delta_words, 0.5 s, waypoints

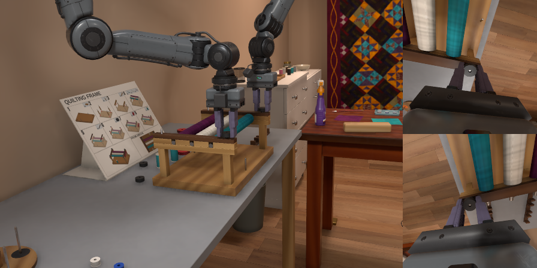R 198 283 1362, 0 100 0, -88 0 48, 29. L 54 283 1054, 0 100 0, 92 0 -40, 28. Base. Camera 1262, -2 26 97, 100 6 0

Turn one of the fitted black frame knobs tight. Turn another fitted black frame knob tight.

R right 0 ccw 1 open 15 L down 1 ccw 1 open 11 B500500500
